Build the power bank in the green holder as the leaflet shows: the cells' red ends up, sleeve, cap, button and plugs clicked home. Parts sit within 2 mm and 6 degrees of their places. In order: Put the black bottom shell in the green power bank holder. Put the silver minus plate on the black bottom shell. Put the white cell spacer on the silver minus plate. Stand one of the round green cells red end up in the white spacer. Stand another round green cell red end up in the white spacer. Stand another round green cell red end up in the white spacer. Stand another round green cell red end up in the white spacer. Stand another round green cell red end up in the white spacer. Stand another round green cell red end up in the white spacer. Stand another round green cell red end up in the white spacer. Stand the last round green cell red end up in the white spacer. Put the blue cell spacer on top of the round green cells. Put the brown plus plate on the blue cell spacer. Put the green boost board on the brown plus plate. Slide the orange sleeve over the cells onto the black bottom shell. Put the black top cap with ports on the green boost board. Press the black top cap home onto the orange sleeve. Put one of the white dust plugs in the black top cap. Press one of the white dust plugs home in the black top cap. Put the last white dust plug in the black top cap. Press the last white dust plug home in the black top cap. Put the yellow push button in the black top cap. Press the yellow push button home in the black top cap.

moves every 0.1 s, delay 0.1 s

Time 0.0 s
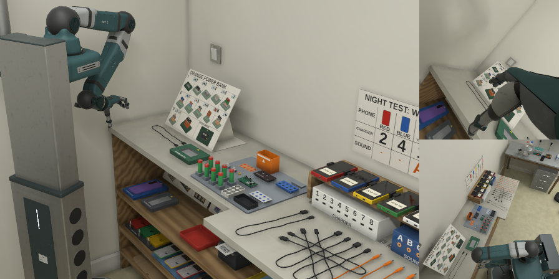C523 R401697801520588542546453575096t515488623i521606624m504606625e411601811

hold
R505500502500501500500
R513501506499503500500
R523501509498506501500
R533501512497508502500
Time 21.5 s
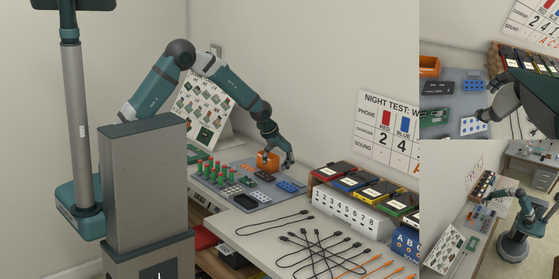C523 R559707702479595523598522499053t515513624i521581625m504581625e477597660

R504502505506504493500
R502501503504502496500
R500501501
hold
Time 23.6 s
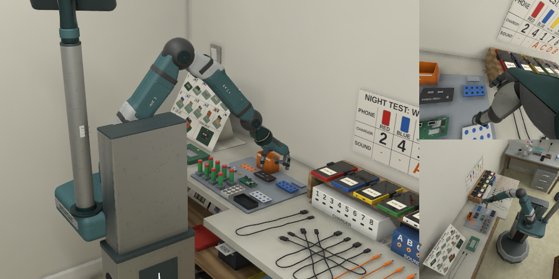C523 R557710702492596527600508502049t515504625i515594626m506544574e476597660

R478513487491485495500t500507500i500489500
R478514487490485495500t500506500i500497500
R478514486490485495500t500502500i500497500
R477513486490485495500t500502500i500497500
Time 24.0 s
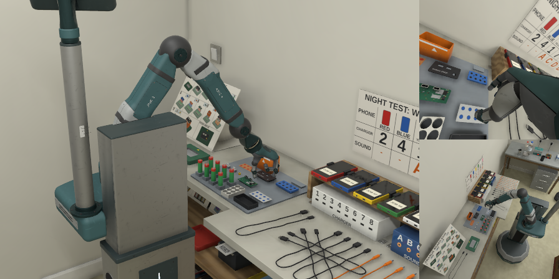C523 R548716696495599511597502523036t515513625i515584626m506544574e473595659

R477513486490485495500t500507499i500491499m500500497
R477514486490485495500t500501500i500498500m501500500
R477514486490485495500t500498500i500501500m500500501
R478514487491486495500
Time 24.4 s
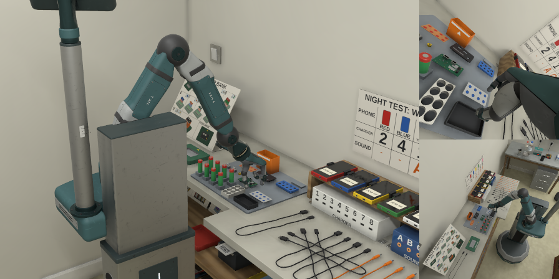C523 R538722689503600496590499544030t515516624i515579625m507544573e472594658

R483516490493489496500
R489517494495493498500i500501500
R495512497
R498505499499499500500
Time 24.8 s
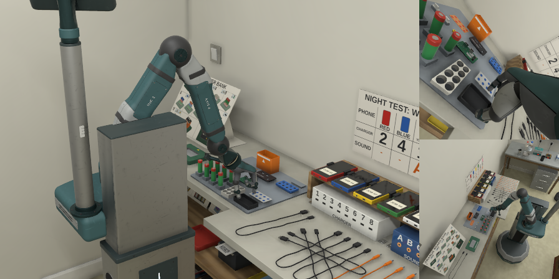C523 R532729685509599487582500557034t515513624i515581625m506544574e474595659

hold
hold
R501506500
R501512501
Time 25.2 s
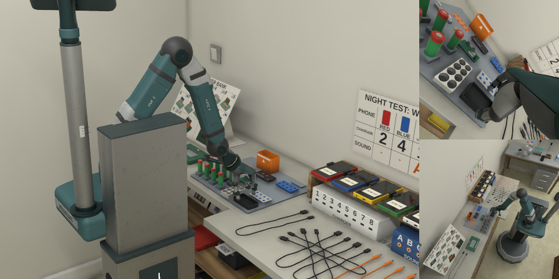C523 R532730685509599487582500557035t515513624i515581625m506544574e474596659

R500513501
R500510500
R500508500
R500507500
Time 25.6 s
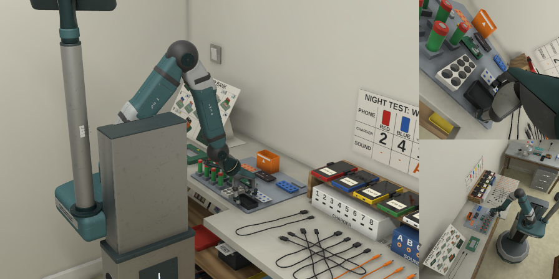C523 R532735685509599487582500557035t515513624i515581625m506544574e478599661

hold
hold
hold
R500498500
R500495499
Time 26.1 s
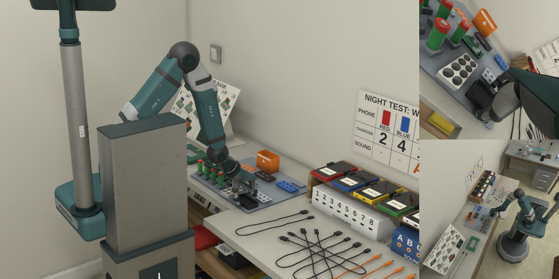C523 R532736685510599487582499557035t515512624i515581625m506544574e480600661

R500495499
hold
hold
hold
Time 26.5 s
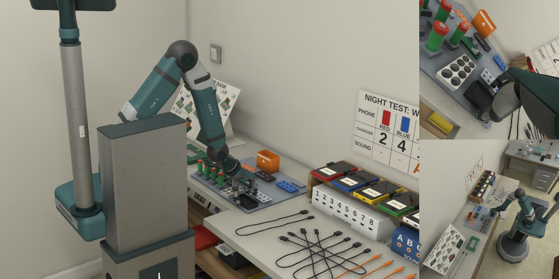C523 R532734685509599487582500557035t515512624i515581625m506544574e478599661

Rt500505500i500495500
hold
Rt500505500i500495500
Rt500504500i500495500
